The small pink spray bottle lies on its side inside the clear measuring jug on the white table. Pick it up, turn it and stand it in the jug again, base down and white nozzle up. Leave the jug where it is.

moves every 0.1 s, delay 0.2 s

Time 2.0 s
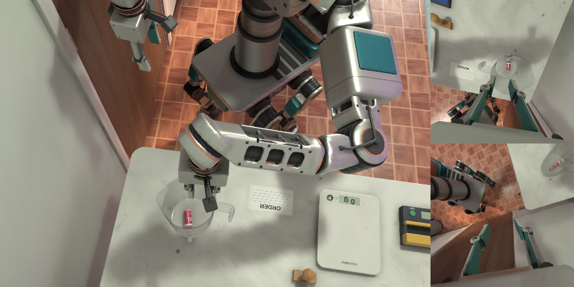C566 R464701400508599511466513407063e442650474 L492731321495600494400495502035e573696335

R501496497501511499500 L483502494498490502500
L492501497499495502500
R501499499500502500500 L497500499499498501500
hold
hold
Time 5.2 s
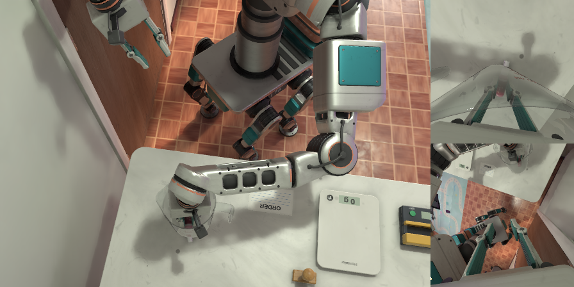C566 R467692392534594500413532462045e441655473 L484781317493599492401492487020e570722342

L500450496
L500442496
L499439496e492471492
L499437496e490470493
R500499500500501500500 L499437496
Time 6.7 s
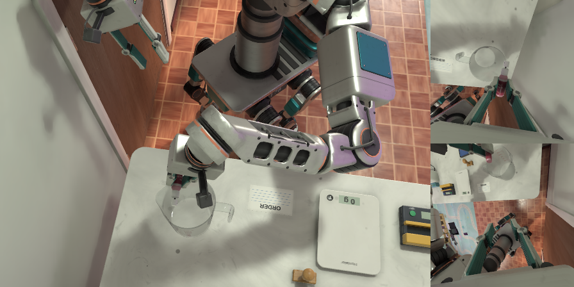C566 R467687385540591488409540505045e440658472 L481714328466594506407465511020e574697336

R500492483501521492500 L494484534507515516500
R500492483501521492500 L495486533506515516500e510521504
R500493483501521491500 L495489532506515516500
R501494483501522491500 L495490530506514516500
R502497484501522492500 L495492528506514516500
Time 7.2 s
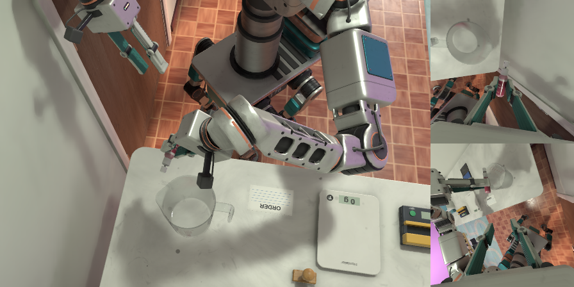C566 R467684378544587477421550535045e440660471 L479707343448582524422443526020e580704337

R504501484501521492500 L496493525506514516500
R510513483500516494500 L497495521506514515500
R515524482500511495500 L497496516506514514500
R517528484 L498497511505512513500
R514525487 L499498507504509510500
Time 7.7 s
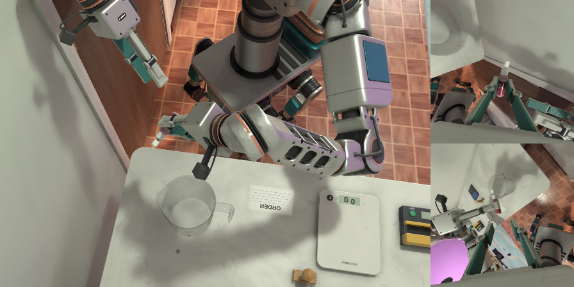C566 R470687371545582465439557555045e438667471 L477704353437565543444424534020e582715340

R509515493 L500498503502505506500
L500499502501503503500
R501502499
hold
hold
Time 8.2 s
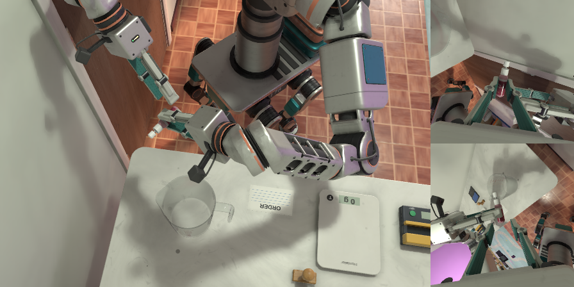C566 R474694367545582465441557556045e439672469 L477703355436557551455418536020e582719341

R504505497
R508511494
R512518491
R513520489
R511518491
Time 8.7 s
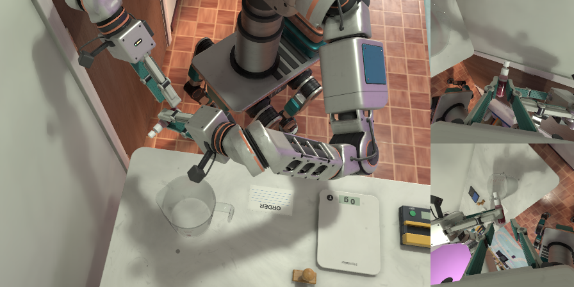C566 R476697365545582465440557556045e441673467 L477703355436557551455418536020e582719341

R509514493
hold
hold
hold
R500500500500500500471
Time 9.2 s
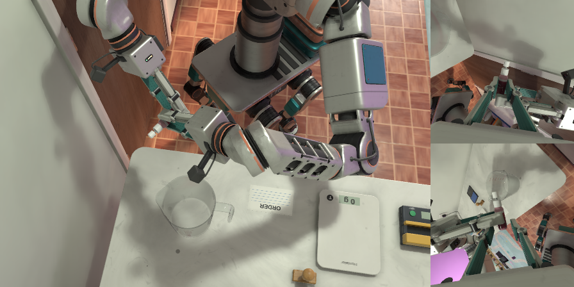C566 R480703363545582465441557556045e443676465 L477703355436557551455418536020e582719341

hold
hold
hold
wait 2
R500500500500500500495 L500500500500500500519
Le497503501
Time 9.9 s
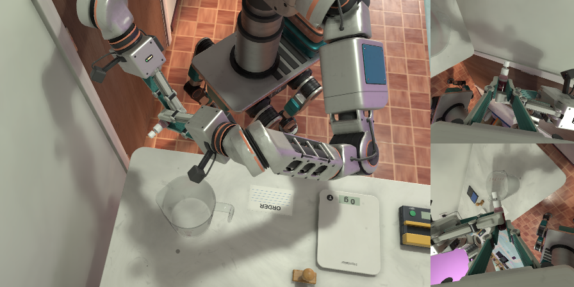C566 R479703363545582465441557557020e443676465 L477703355436557551455418536020e582719341

hold
hold
L500500500
hold
R500499500498498501500
R500500500491485507500 L504496497
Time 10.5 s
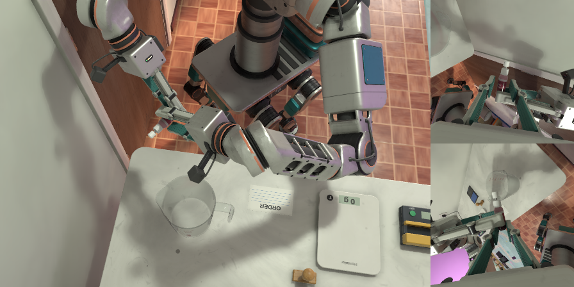C566 R479703363545582465441557557020e443676465 L477703355436557551455418536039e581720341

R500500500483470513500 L510492494
R500500500476457519500 L515489493
R500499500472450522500 L517489496
R500500500470446523500e500498499 L516491500
R500500500470445524500 L516492503
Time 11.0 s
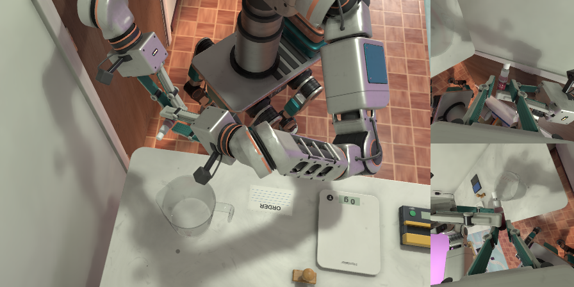C566 R480703363545582464414551509020e442675466 L481700353436557551455418536039e585717341

R500500500471446523500 L515495507
R500500500472450522500 L513496509
R499500500478461517500 L509499508
R500500500485473512500
R499500500492486506500
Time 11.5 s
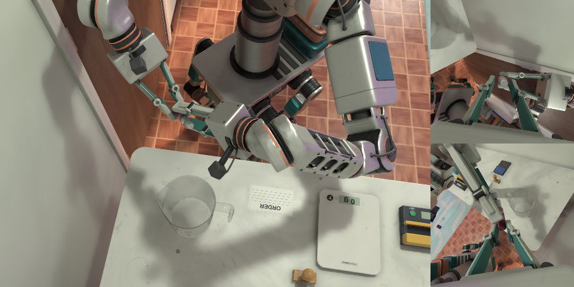C566 R480703363545582464429508430020e442674466 L488698356435557550455418536039e591715341

L500500500
hold
L500500500500500500476
L500500500
hold
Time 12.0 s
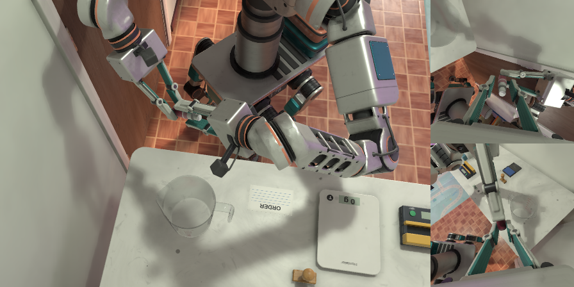C566 R479703363545582464438500422020e442674466 L488698356436557551455418536038e591715341

hold
R500500500500500500524
hold
hold
hold
hold
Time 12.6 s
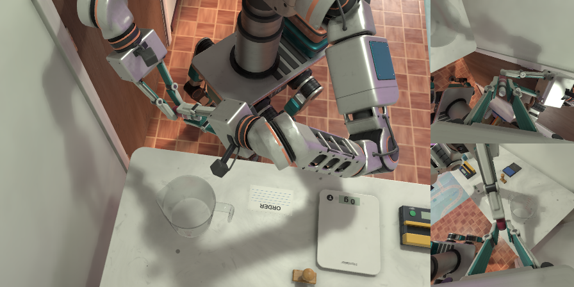C566 R479703363545582464438500422034e442674466 L488698356436557551455418536020e591715341

hold
R499497501
R494486505
R487472510
R481458515
R479449517
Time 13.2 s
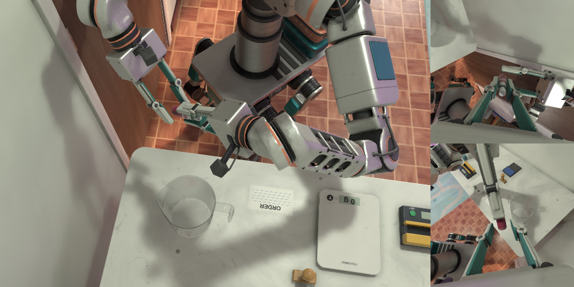C566 R478700363545582464438500422044e441671468 L488698356436557551455418536020e591715341

R482450514
R488458510
R493474505
R497488502
hold
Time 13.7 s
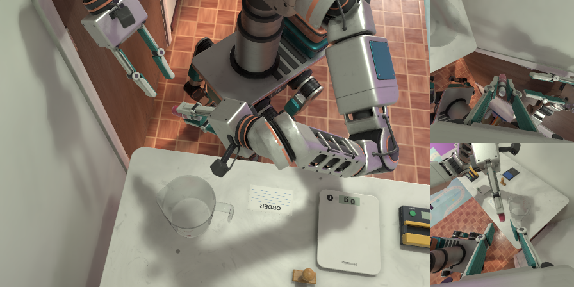C566 R471680369545582464438500422044e441659471 L488698356436557551455418536020e592715341

hold
hold
L499503487496500495500
L498507473492500491500e485482492
L497512462488500486500e479475490
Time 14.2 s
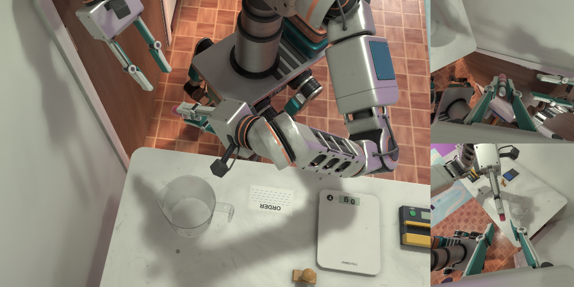C566 R471679370545582464438500422044e441658471 L488698355436559550454419536020e591714340

L497517459487500484500e477475491
L498522461485499483500e477476492
L499526464485499483500e478481494
L499531467484499483500
L499534471484500483500
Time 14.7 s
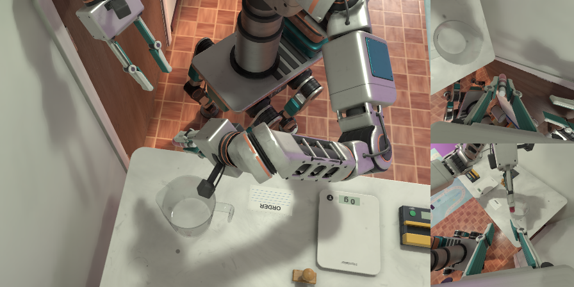C566 R471679370545582464438500422044e441659471 L487706339452580537438440550020e581704337

L499537475484500483500
L500539478485500482500
L500542481485500482500
L500544483485500483500
L500546486484500483500
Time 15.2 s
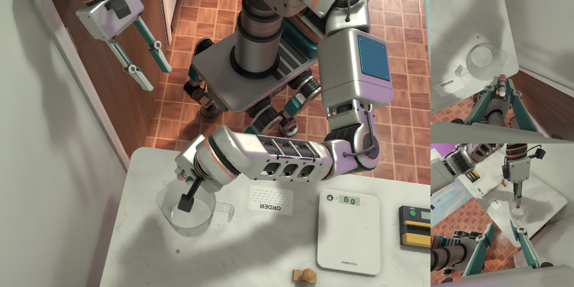C566 R471679370545582464438500422044e441658471 L486722327476596517426471561020e573701336

L501548488485500484500
L500553491489500488500
L500559492493500492500
L500562494
L500562496
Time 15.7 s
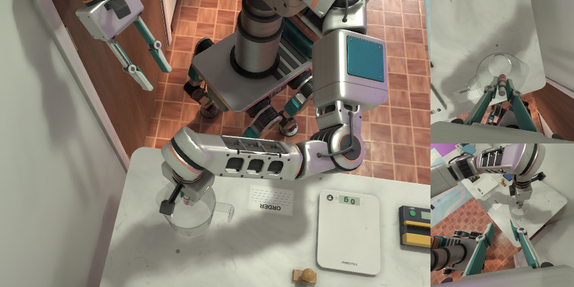C566 R470679370545582464438500422044e441658471 L486745322497600498423499564020e566707338

L500555498
L500547500e504531511
L500536500e503525510
L501529500
L501522500
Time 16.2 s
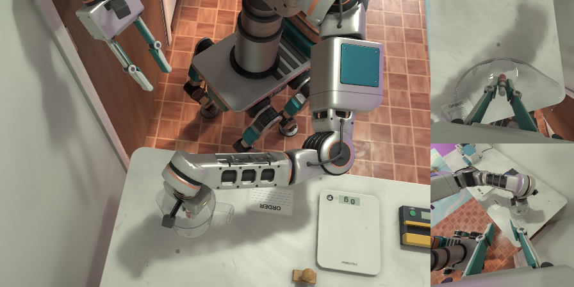C566 R471679370545582464438500422044e441658471 L486768321498600498423500564020e567721342

L500517500
L500510500
L500505500
hold
R500500500
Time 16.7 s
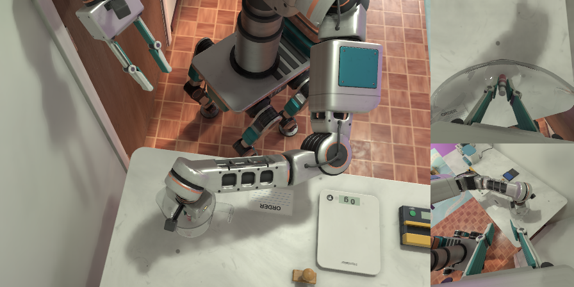C566 R471679370545582464438500422044e441658471 L486774321498600497423500564020e568725344

hold
L500502500500500500523
hold
hold
hold
hold
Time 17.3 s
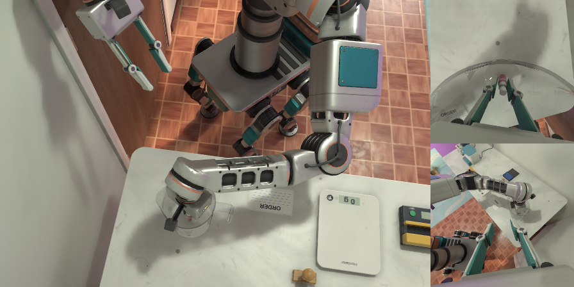C566 R471679370545582464438500422044e441659471 L486775321498600497423500564042e568725344

hold
L500497500
L500484500
L500467500
L500451500
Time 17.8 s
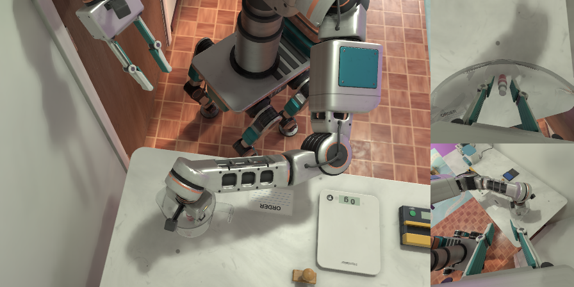C566 R471679370545582464438500422044e441658471 L486773321498600497423500564044e568724344

L500443500
L500439500e495464488
L500438500e494462490
L500438500
L500439499e496451491
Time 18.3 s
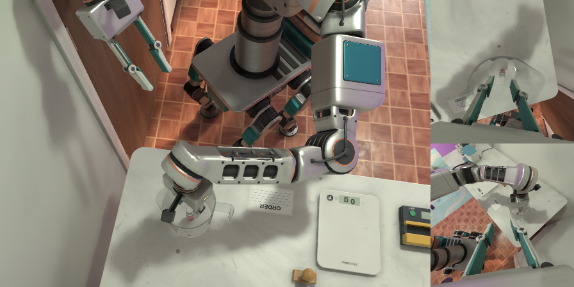C566 R471679370545582464438500422044e441659471 L486749321497600497423500564044e567710339

L500447500
L500458500
L500475500
L501488499e501487499
hold
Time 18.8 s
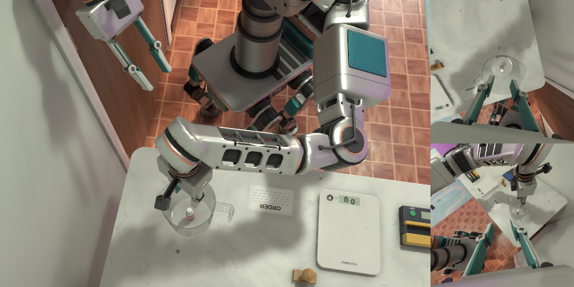C566 R471679370545582464438500422044e441658471 L486728321498600497423500564044e565693336

hold
hold
hold
hold
hold
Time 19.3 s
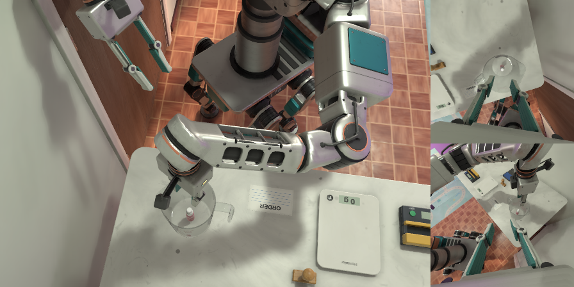C566 R471679370545582464438500422044e441658471 L486727321498600497423500564044e565692336

hold
hold
hold
hold
hold
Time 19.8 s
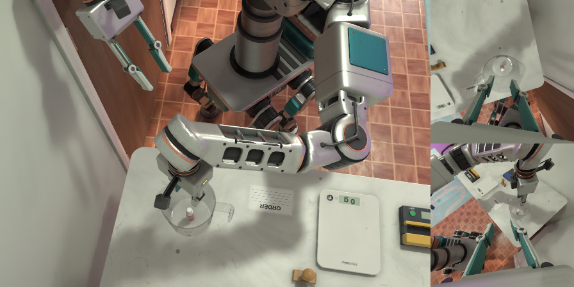C566 R471679370545582464438500422044e441658471 L486727321498600497423500564044e566692336

done
